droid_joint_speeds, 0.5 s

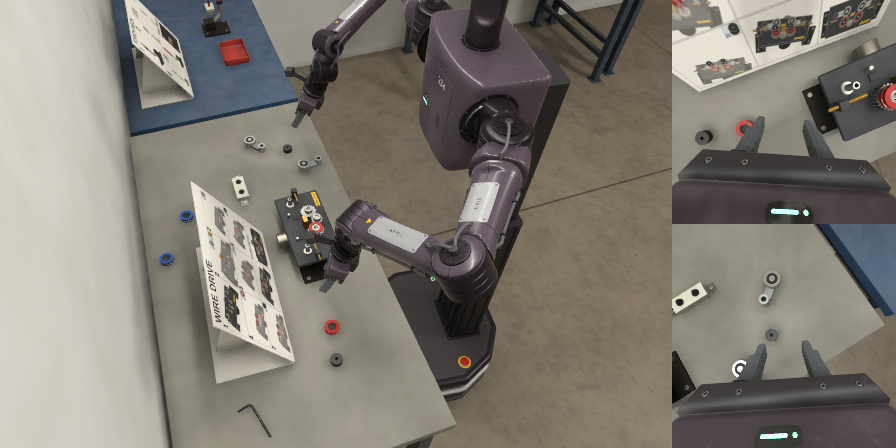R joints 94 93 -123 120 -43 -32 -54, 408 -416 121, 41 -15 -90, -35 -94 0, 50. L joints 85 59 -114 120 -49 -28 -59, 429 192 107, 32 -11 -94, -35 -94 -1, 55. Torso joints 892. Base. Camera 551 924 1224, -12 -62 -77, -98 20 0

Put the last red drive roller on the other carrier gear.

[0.00, 0.00, 0.00, 0.00, 0.00, 0.00, 0.00, 0.54, -0.27, 0.24, -0.08, -0.17, 0.43, -0.22, 0.10, 0.50, 0.000, 0.000, 0.000, 0.000]
